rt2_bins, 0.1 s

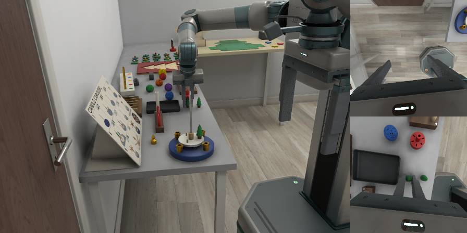R 456 -308 24, -3 -23 -97, -99 16 0, 20. L 414 441 260, 0 0 -100, 0 -100 0, 128. Base. Camera 766 892 541, -18 -89 -42, -97 22 -4

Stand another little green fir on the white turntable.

0 131 139 141 128 128 123 255 128 128 128 128 128 128 0 128 128 128
